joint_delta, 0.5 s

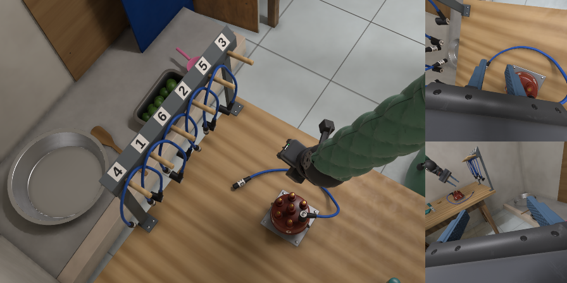R joints 6 32 -16 132 -99 45 -29, 593 -71 187, 39 92 -7, 92 -39 -10, 110. L joints -15 140 -46 123 -120 -18 -23, 498 665 164, 48 -17 -86, -88 -9 -47, 36. Torso joints 671. Camera 281 1062 1198, 34 -29 -89, -78 -62 -10

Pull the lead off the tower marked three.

L510521471519409552372497
